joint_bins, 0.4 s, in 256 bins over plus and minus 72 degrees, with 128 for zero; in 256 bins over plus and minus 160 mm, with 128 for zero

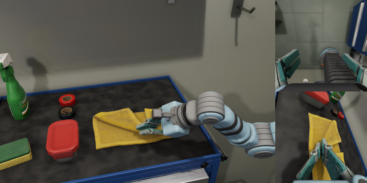R joints 35 27 103 -5 -98 168, 521 -455 997, 55 -53 -64, -16 -82 54, 2. L joints 69 0 46 0 -115 0, 552 212 951, 0 0 -100, 0 -100 0, 120. Torso joints 320. Camera 651 82 1496, -17 -82 -55, -98 21 -2

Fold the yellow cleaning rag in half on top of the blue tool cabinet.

128 130 129 130 127 128 55 128 128 128 128 128 128 255 128
